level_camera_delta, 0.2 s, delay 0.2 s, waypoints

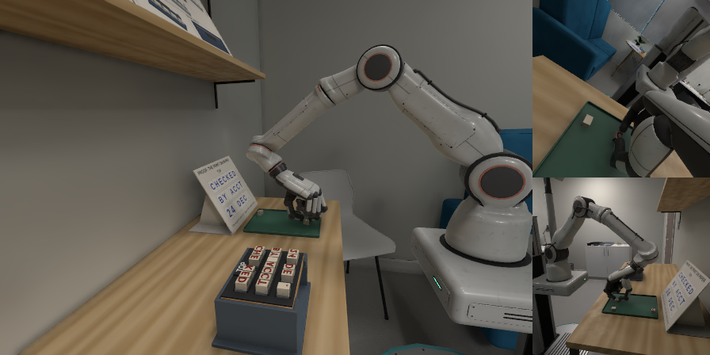R 126 365 840, 6 100 -2, 94 -6 -33, 4, tips 25 48 154, 26 83 157, 9 63 96, -14 58 85, -31 58 77. Base. Camera 379, -1 24 97, 100 3 0

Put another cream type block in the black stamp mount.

R490470490500498500496t501508497i501493497m500501496r499501497l500501497 B500500500
